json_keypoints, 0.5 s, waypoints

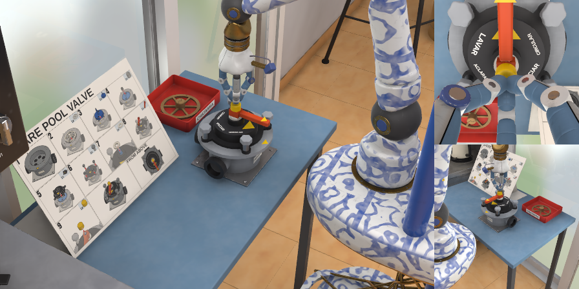R 444 55 201, 0 -1 -100, 52 85 -1, 0, tips 0 -7 147, 6 4 147, -7 4 147. Base. Camera -188 1262 1195, 38 -66 -64, -87 -49 0
{"arm": {"points": [444.5, 55.5, 321.3, 438.9, 46.2, 201.4, 449.3, 63.3, 201.2], "thumb": [0.0, -7.2, 147.4], "index": [5.6, 3.6, 147.3], "middle": [-6.6, 3.7, 147.4]}, "base": [0.0, 0.0, 0.000]}

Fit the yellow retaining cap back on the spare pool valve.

{"arm": {"points": [391.0, 57.0, 381.2, 348.4, -12.1, 261.3, 432.7, 126.4, 261.2], "thumb": [0.0, -82.9, 146.3], "index": [70.5, 41.1, 146.1], "middle": [-70.5, 41.5, 146.4]}, "base": [-0.2, -0.1, 0.000]}
